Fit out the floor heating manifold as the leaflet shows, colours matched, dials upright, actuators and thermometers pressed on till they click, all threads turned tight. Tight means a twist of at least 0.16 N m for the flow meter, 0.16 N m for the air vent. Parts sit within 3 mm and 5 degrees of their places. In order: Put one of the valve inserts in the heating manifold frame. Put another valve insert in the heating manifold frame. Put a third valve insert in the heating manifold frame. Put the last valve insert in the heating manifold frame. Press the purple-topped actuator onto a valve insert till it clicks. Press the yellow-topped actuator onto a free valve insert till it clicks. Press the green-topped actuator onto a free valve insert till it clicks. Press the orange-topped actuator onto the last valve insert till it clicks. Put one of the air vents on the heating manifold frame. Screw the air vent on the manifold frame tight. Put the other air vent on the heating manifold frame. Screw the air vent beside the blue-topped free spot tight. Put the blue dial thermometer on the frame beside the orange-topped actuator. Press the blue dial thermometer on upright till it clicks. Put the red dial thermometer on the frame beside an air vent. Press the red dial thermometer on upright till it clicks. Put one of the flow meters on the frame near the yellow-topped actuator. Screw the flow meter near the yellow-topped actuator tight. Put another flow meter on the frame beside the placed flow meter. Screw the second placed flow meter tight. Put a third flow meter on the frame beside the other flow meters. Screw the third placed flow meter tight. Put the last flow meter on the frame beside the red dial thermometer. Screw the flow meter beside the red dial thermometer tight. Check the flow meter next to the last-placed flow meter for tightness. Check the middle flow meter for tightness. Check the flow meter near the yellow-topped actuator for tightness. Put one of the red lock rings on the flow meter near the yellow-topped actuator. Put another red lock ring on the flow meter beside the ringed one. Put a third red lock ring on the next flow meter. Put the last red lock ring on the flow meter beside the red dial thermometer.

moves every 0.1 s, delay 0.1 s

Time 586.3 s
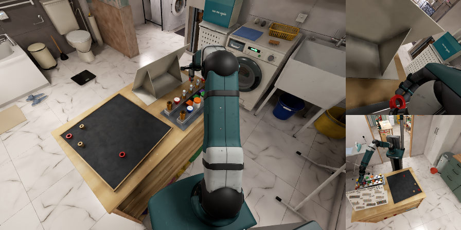C552 R534658455500600500504500600023t516527624i524564625m506565625e533567345 E482552

R527509513501504500500
R514507506
hold
R501500500
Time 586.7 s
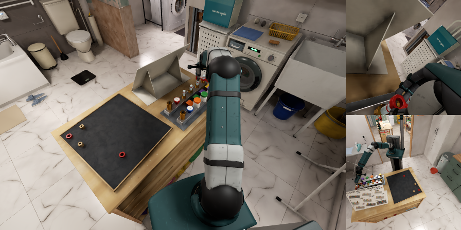C552 R539660457500600500506500600023t516527624i524564625m506565625e536571348 E482552

R501500500
hold
R501501500
R500503500
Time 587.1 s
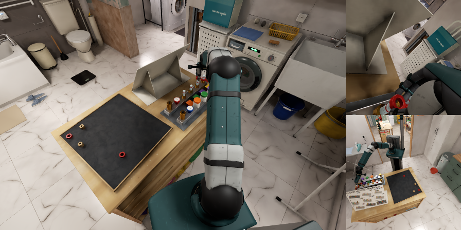C552 R539660457500600500506500600023t516527624i524564625m506565625e536571348 E482552

R500505500
R500506500
R500506500
R500506500
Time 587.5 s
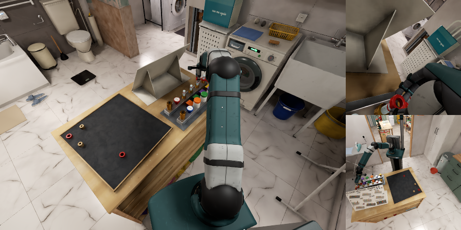C552 R539662458500600500506500600023t516527624i524564625m506565625e536572349 E482552

R500506500
R500506500
R500506500
R500506500
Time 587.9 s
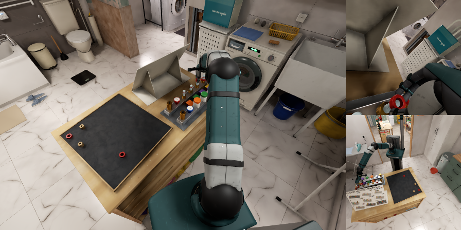C552 R539665458500600500506500600023t516527624i524564625m506565625e536573349 E482552

R500506500
R500506500
R500506500
R500506500t501516496
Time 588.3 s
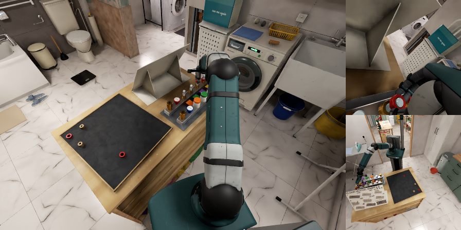C552 R539667458500600500506500600023t516527624i524564625m506565625e536574350 E482552

R501506499
R501506500
R500506500
R500506500
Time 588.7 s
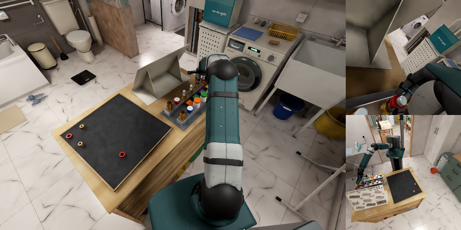C552 R539670458500600500506500600023t516526624i524564625m506564625e536576351 E482552

R501506500
R501506500
R501506500
R501505500
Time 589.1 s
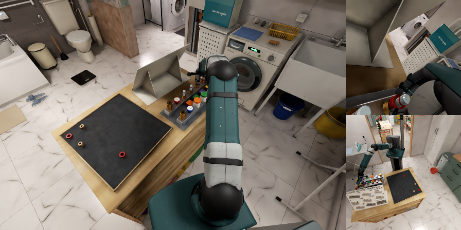C552 R539672458500600500506500600023t516526624i524564625m506564625e537577351 E482552

R501502500500500500500
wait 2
Rt500512497i499494498m500495498
Rt500503500i500498500m500499500
Rt500499500i500501500m500501500
Rt500497500i500503500m500503500
Rt500495500i500507500m500506500
Rt500490500i500512500m500511500
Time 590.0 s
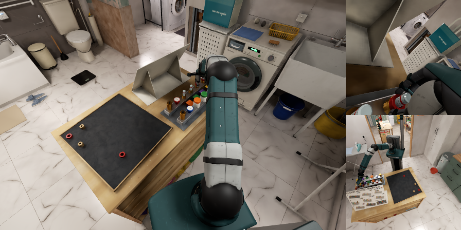C552 R539673458500600500506500600028t516524625i524567626m506566625e537577352 E482552

R499500500t500493500i499509500m500509500
Rt500497500i499505500m500505500
Ri499500500
Ri500499500
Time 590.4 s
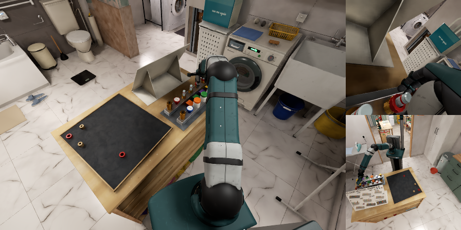C552 R539673457500600500506500600044t516517625i523576626m506576625e536577352 E482552

R500497500
R500484500
R497470497
R488461489500498500500
R477460481500496500500
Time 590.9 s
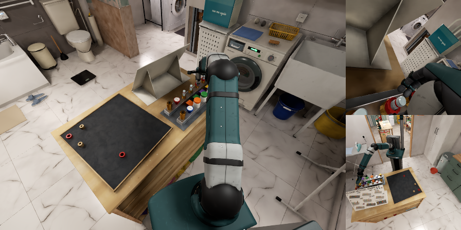C552 R537663456500600501505499600043t516517625i524576626m506576625e535570348 E482552

R467471472499495500500
R460484466499494500500
R457496462499493500500
R457502461499492500500
